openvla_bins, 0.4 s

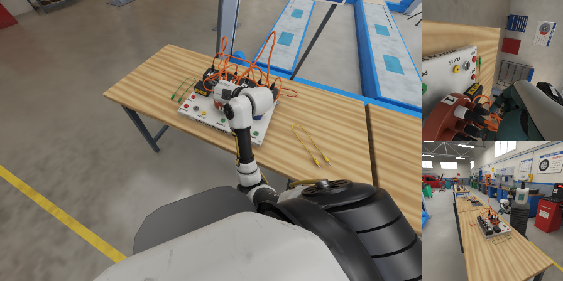R 58 -198 594, 17 -42 89, -98 -17 11, 17, tips 15 24 124, 15 69 125, 7 44 74, -10 40 66, -22 39 60. Base. Head -19 55. Camera 578, 2 -51 -86

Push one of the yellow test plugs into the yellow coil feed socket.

126 134 105 128 128 128 46 128 128 128 128 128 128 128 128 128 128 128 128 128 128 128 128 128 128 128 128
